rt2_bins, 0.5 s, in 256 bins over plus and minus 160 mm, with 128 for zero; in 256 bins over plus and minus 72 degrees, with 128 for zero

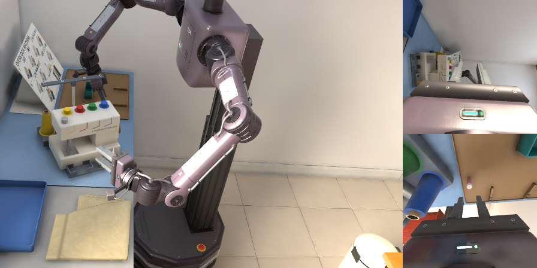R 384 -307 109, -34 6 -94, -17 -99 0, 30. L 486 394 379, 56 -83 -1, 0 -1 100, 32. Base. Camera 627 1388 1282, -33 -72 -61, -94 28 18

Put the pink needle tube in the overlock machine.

0 128 128 120 128 128 128 185 128 128 128 128 128 128 180 128 128 128
